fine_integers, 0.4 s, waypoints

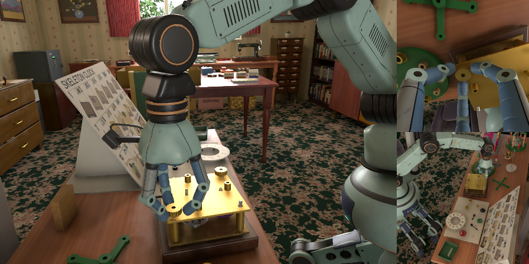R 373 463 96, 0 0 -100, -29 -96 0, 30, tips 0 -23 146, 20 11 147, -20 11 147. Base. Camera 200 816 360, 32 -89 -33, -94 -33 -2
37266,46274,9621,-31026,4660,54,2971,0,-2252,14615,1988,1144,14676,-2008,1143,14670,0,0,0

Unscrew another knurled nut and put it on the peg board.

37254,46261,9640,-30918,5304,47,2741,0,-2057,14665,1742,1000,14674,-1764,1043,14667,1,3,0
